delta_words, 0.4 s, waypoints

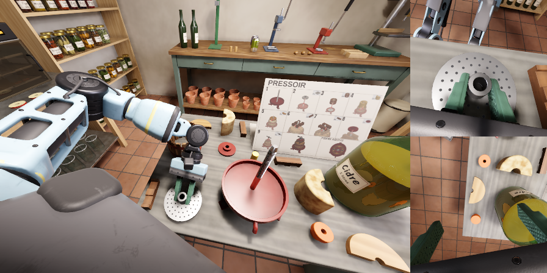R 402 131 52, 0 100 0, -17 0 99, 110. L -73 453 171, -21 69 -69, -96 0 29, 29. Base. Head 30 45. Camera 482, 0 71 71, 100 0 0

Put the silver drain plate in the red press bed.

R right 0 L up 85 ccw 2 close 29 B500500500
